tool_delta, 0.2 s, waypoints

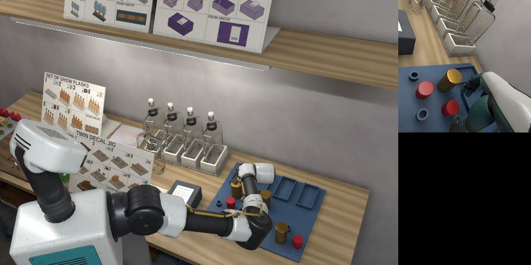R 113 1231 1072, 0 100 0, -21 0 98, 47, tips 15 16 124, 24 78 126, 7 78 125, -10 40 66, -21 39 60. Base. Camera 1328, -5 65 76, 100 8 0

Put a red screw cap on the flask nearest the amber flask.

R500500528500500500499t500500500i500500500r500500500l500500499 B500500500
